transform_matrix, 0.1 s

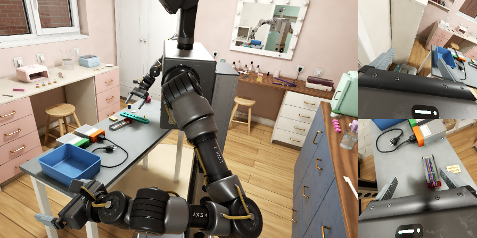R 315 -511 158, 46 57 -68, 78 -63 0, 110. L 392 456 315, 85 -43 -31, -42 -90 9, 110. Base. Camera 139 906 811, -9 -88 -46, -99 6 8
right matrix: 0.425 0.780 0.460 0.315 0.532 -0.626 0.570 -0.511 0.732 0.003 -0.681 0.158; gripper: 0.110
left matrix: 0.315 -0.420 0.851 0.392 -0.056 -0.903 -0.425 0.456 0.947 0.086 -0.308 0.315; gripper: 0.110
base: 0.000 0.000 0.000

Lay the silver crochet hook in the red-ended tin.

right matrix: 0.424 0.777 0.464 0.308 0.521 -0.629 0.577 -0.513 0.741 -0.003 -0.672 0.165
left matrix: 0.314 -0.420 0.851 0.393 -0.056 -0.904 -0.425 0.456 0.948 0.085 -0.308 0.315
